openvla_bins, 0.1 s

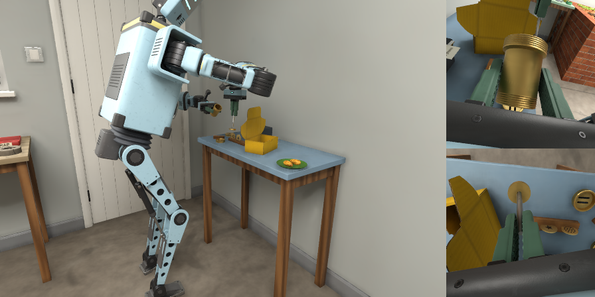R 57 -180 1365, -3 97 25, -79 -18 58, 7. L -44 -225 1578, 55 39 -74, -83 14 -54, 43. Base. Camera 1140, 0 -96 -28

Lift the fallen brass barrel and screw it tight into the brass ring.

128 128 128 128 128 128 0 128 128 128 128 128 128 76 130 129 128
